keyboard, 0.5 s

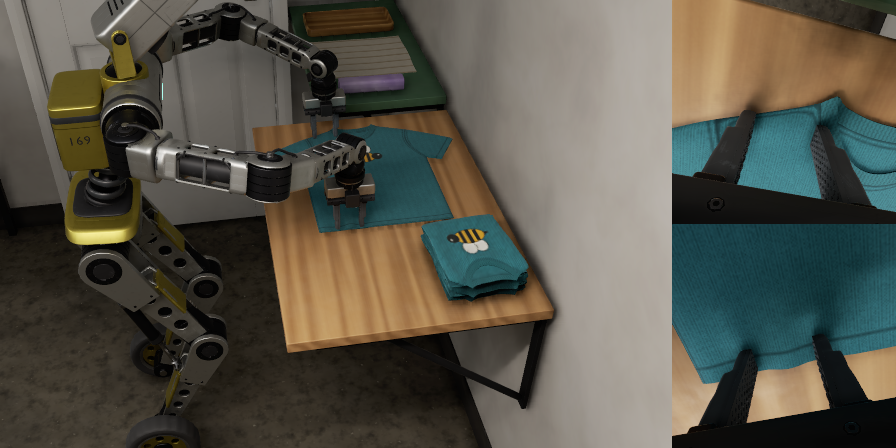R 28 1172 1446, 0 100 0, 99 -1 16, 47. L -35 1172 1841, 1 100 0, 99 -1 17, 47. Base. Camera 1186, 0 63 78, 100 0 0

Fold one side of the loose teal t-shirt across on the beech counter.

R> x5 L> x7
